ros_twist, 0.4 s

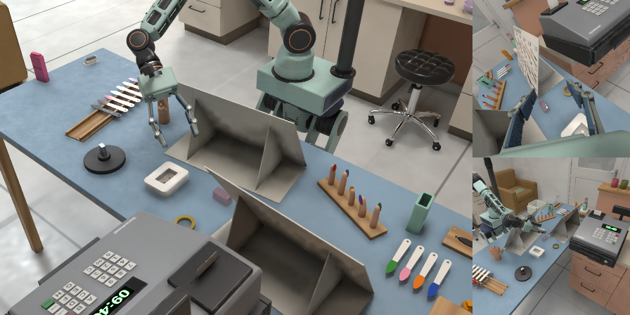R 607 11 225, 32 77 -55, 89 -45 -11, 76. Base. Camera 1306 742 998, -61 -46 -65, -62 78 2

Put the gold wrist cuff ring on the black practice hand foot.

twist: {linear: {x: 0.116, y: 0.096, z: -0.202}, angular: {x: -0.31, y: -0.04, z: 0.16}}
gripper: {position: 0.076}
cmd_vel: {linear: {x: 0.000, y: 0.000}, angular: {z: 0.000}}
